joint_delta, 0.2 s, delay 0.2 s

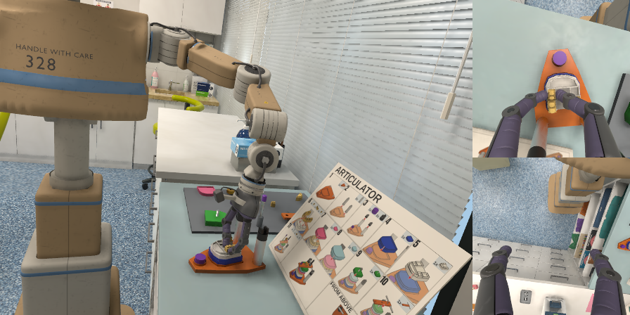R joints 142 28 -98 117 -84 49 88, 286 -196 424, 0 0 -100, 0 100 0, 126, tips 0 -74 146, 0 74 147. L joints 76 43 -97 58 -65 11 115, 450 387 59, 3 -20 -98, -99 -15 0, 11, tips 0 15 146, 0 -13 146. Torso joints 673. Base. Camera 1106 102 509, -88 36 -30, 33 93 15

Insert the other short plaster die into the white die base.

R500501501501500500501500 L515513508524480495509505t500502500i500496500 B500500500
